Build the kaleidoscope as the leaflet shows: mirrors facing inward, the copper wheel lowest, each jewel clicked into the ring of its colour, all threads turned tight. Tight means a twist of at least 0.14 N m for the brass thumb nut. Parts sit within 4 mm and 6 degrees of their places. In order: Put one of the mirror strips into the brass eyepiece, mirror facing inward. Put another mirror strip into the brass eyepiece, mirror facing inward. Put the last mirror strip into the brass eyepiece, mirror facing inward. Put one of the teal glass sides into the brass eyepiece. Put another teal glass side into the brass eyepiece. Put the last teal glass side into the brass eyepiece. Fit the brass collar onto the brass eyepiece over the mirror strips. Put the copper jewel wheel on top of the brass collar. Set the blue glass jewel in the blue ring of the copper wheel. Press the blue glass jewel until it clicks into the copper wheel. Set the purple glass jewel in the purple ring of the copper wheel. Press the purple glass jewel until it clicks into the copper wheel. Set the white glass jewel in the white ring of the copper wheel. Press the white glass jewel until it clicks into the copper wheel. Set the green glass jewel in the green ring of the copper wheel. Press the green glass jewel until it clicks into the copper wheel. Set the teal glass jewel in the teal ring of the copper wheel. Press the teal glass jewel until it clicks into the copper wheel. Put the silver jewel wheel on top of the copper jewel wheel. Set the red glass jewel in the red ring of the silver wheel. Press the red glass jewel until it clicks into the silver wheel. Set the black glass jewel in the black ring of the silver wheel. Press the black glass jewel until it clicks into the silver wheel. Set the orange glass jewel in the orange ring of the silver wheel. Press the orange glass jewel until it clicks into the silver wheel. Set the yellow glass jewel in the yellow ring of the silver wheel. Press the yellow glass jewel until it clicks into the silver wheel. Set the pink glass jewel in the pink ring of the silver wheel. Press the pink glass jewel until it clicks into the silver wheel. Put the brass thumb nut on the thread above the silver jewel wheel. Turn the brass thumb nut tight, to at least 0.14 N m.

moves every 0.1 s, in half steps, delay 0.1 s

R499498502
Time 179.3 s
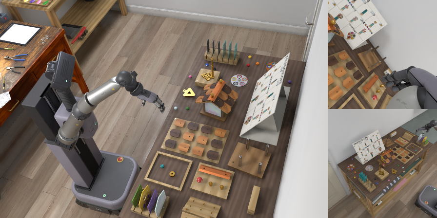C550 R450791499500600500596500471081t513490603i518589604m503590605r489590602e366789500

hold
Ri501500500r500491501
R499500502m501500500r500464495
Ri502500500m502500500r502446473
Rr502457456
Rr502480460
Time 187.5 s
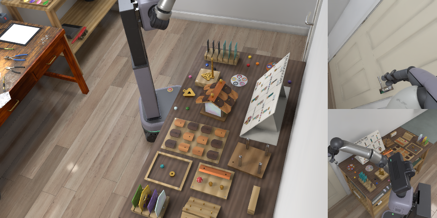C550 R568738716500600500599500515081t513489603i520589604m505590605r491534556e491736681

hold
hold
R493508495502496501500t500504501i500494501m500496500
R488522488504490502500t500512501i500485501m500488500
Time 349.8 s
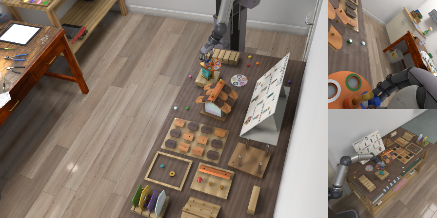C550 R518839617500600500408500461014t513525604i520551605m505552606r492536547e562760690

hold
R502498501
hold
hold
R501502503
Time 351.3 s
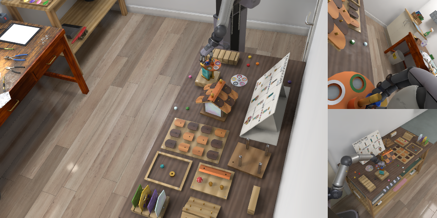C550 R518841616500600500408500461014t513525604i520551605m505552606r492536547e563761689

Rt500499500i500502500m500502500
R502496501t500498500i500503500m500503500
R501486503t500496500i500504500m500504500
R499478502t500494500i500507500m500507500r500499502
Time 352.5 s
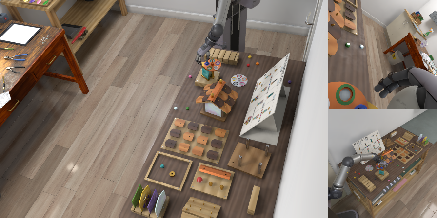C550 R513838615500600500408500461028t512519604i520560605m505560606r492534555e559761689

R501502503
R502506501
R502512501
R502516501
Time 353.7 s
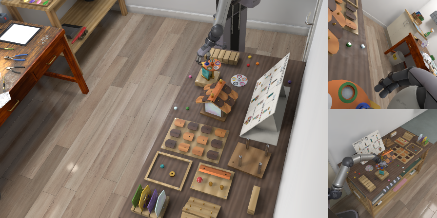C550 R514839615500600499408500460027t513520604i520560605m505560606r492534556e559762688

hold
R498510499502500501500
R498480499502498501500t500496501
R503440499501488503500
R512396499501474503500e501460546
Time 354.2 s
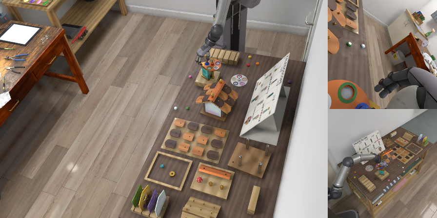C550 R513838615501600500408501460029t513519605i520560605m505560606r492534556e558761690

R543386497499458502500t500500499e516458548
R582414488499448502500t500502499e529464539
R618460475500438500500e537476525
R636494468500434500500
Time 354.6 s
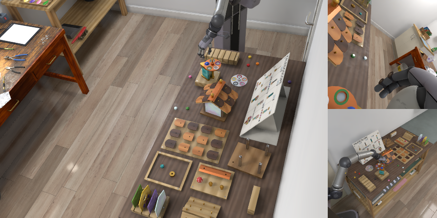C550 R522822613500600500421500439029t513518605i520560605m505560606r492534556e562754697

R643510469500428500500
R644516469500424500500
R645516472500420500500
R646518470499418497500
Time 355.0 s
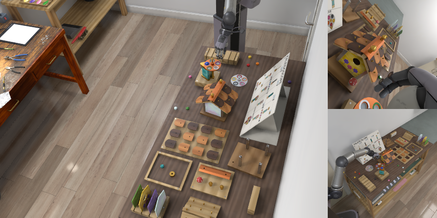C550 R546824607499600500453500412028t513519604i520560605m505560606r492534556e563753698

R646518477499418497500
R647518488499418497500
R646516505501418498500
R644516524501418498500
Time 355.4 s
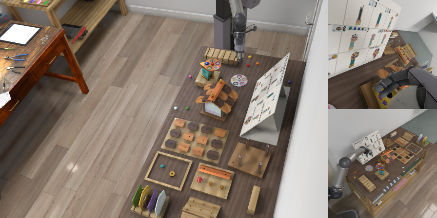C550 R567827604499600500494500400028t513519604i520560605m505560606r492534556e558756696

R643516537501420498500
R641518542499422497500
R640518544499428497500e480538465
R639518546500434500500e494540460
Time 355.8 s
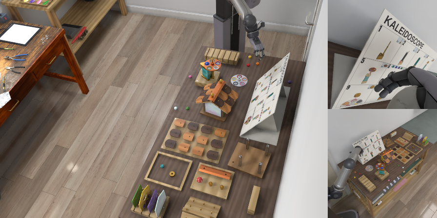C550 R595830609500600500546500411028t513519604i520560605m505560606r492534556e551762691

R632516543500442500500e510536458
R620514540501450498500e523530462
R603512534501460498500e530524467
R586512529501470498500
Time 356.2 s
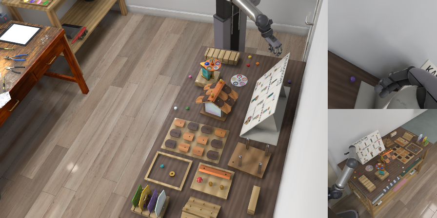C550 R615833615499600500570501429028t513519604i520560605m505560606r492534556e553766686

R562508523500480500500
R536504513
hold
hold
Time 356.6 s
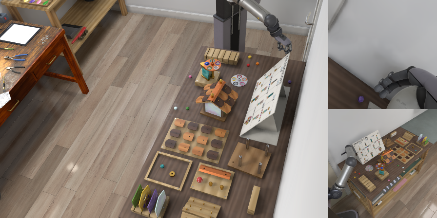C550 R627834619499600500580501440028t513519604i520560605m505560606r492534556e558768682

hold
hold
R501508503e496512498
R501524503e496528498
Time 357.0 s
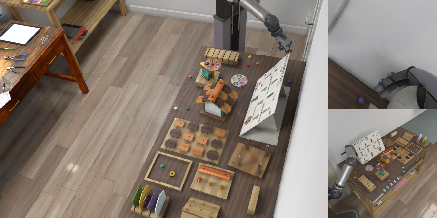C550 R627834619500600500580500440028t513519604i520560605m505560606r492534556e558768682

R499544502e497544497
R500558500e499552497
R500560500e501554498
R501556503e501554498
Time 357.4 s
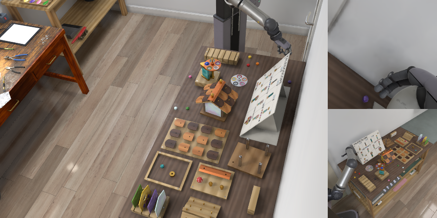C550 R627844619500600500580500440028t513519604i520560605m505560606r492534556e558776682

R501550503e500552500
R501540503e499550502
R501526503e498538504
Re498522504
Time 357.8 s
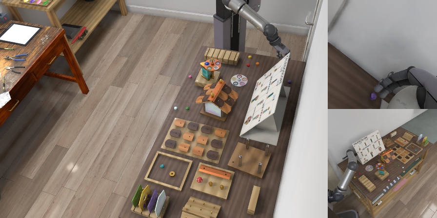C550 R627851619500600500580500440028t513519604i520560605m505560606r492534556e558783682

hold
R501498503
hold
hold
R511512481
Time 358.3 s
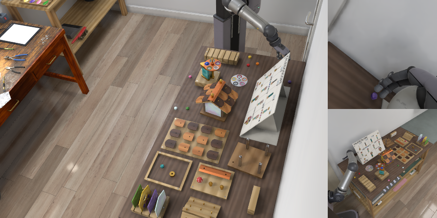C550 R627852619500600500580500440028t513519604i520560605m505560606r492534556e558786682

R521526457
R534542432
R540550419
R538556423
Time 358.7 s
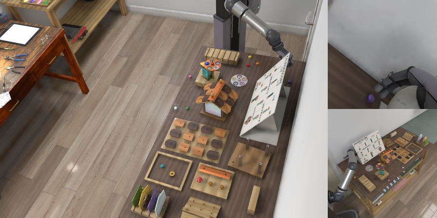C550 R631856611499600500580501440028t513519604i520560605m505560606r492534556e562790678

R534556432499500497500
R524552450
R515546465
R510532482
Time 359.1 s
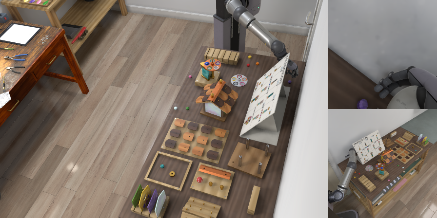C550 R636866599500600501580500440028t513519604i520560605m505560606r492534556e573803670

hold
R502502501
hold
hold
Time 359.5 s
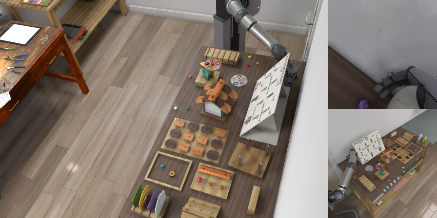C550 R637869598501600500580500440028t513519604i520560605m505560606r492534556e575807669

hold
R499518502
R498536504
R498544504
R499536502
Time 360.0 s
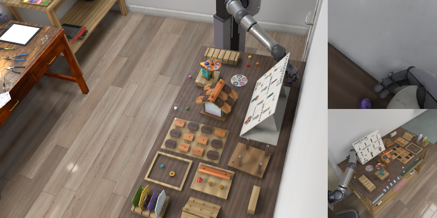C550 R637873598500600500580500440028t513519604i520560605m505560606r492534556e575809668

R501522503
hold
hold
hold
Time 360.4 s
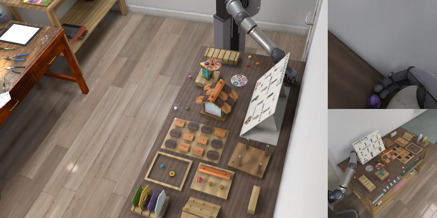C550 R637877598501600500580500440028t513519604i520560605m505560606r492534556e576810668

Rt500504500i500495500m500495500
Rt500505500i500494500m500494499
Ri500494500m500494499
Rt500504500i500494500m500494500
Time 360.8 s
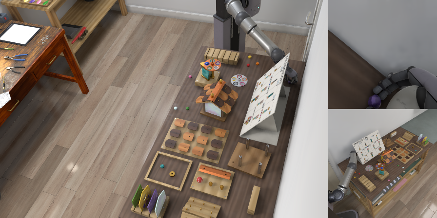C550 R637877598501600500580500440020t513523604i520555606m505555605r492534556e576810668

Rt500504500i500494500m500495500
Rt500499500i500494500m499500500
Rt500501499i499498499m500498499
Rt500507498i499498498m500497498r500500499
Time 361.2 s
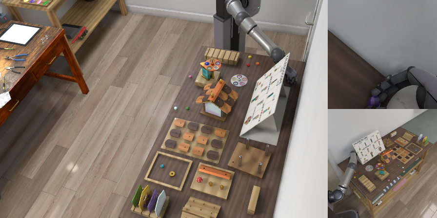C550 R637877598501600500580500440016t513522605i520550606m505552605r492534556e576810668

R499494502t501510498i499498499m500495499r500500497
R499474502t500508498m500497499
R502446505t500506499
R508414521r500500498
